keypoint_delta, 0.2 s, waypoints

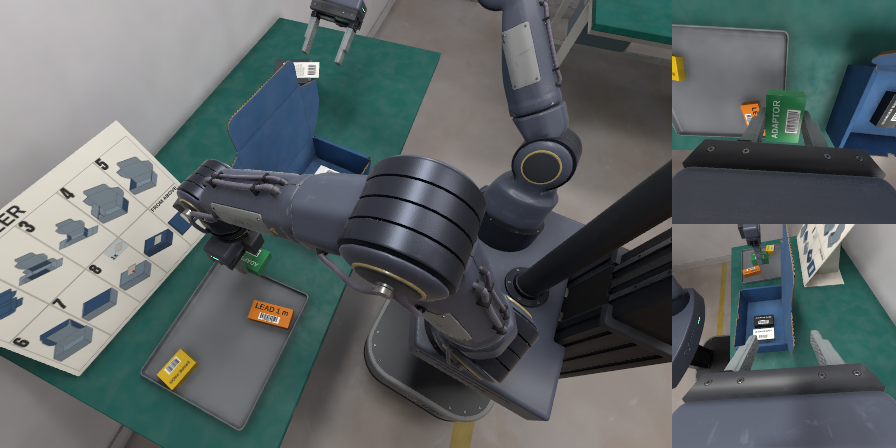R -36 440 700, -38 64 -67, -87 0 49, 75. L -181 592 268, 0 100 0, 45 0 89, 47. Base. Camera 711, -1 87 50, 100 1 0

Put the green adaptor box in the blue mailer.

R500500500499500500500501501 L536495552495499492507499508 B501501499
